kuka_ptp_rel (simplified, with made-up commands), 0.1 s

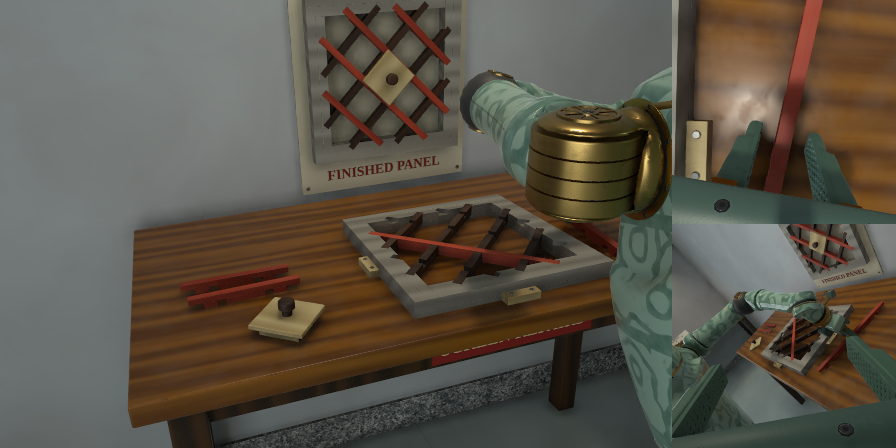R joints 20 51 49 118 -81 110 -43, 382 -350 328, 34 93 -15, 84 -37 -39, 110. L joints 108 4 -108 78 -128 83 58, 614 -19 27, 34 2 -94, 4 -100 0, 40. Torso joints 182. Base. Camera -433 526 484, 92 -5 -38, -8 -100 -5

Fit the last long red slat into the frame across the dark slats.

L: PTP_REL {A1 -0.08, A2 0.05, A3 -0.03, A4 -0.09, A5 -0.01, A6 -0.11, A7 -0.06}
